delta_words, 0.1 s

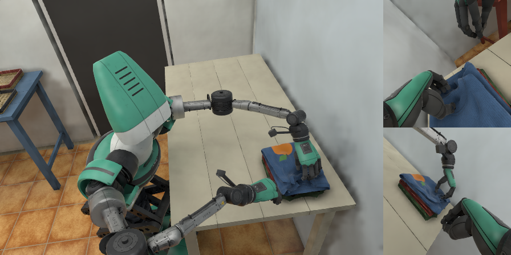R 186 851 589, 34 93 16, 84 -37 40, 0, tips 13 41 123, 22 49 125, 4 50 125, -12 50 122, -27 53 109. L 338 877 707, 6 100 2, -20 -1 98, 34, tips 15 -22 124, 21 -71 125, 4 -72 125, -13 -73 121, -28 -74 109. Base. Camera 1751, -7 65 76, 99 11 0

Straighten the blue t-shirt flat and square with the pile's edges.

R right 0 open 1t500503499i500502500m500501500r500500500l500500500 L down 8 open 1t500500500i500500500m500500500r500500500l500500500 B500500500
